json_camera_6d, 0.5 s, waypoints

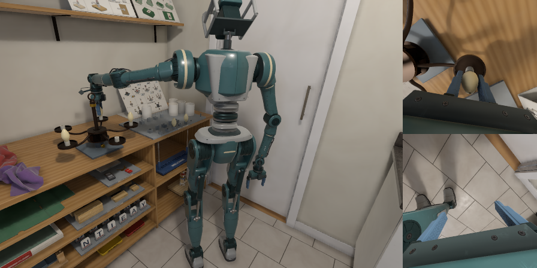R 380 364 1541, -4 91 41, 95 -8 29, 110. L -639 -137 1376, -3 92 40, -14 -40 91, 33. Base. Camera 1421, 5 -91 -41
{"right": {"position": [0.380, 0.364, 1.541], "rotation": [-0.298, -0.403, 0.865, 0.954, -0.084, 0.289], "gripper": 0.110}, "left": {"position": [-0.639, -0.137, 1.376], "rotation": [-0.990, 0.027, -0.139, -0.138, -0.402, 0.905], "gripper": 0.033}, "base": [0.000, 0.000, 0.000]}

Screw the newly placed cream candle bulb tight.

{"right": {"position": [0.380, 0.364, 1.541], "rotation": [-0.298, -0.403, 0.865, 0.954, -0.084, 0.289], "gripper": 0.110}, "left": {"position": [-0.640, -0.136, 1.376], "rotation": [-0.870, -0.233, 0.434, 0.491, -0.338, 0.803], "gripper": 0.028}, "base": [0.000, 0.000, 0.000]}
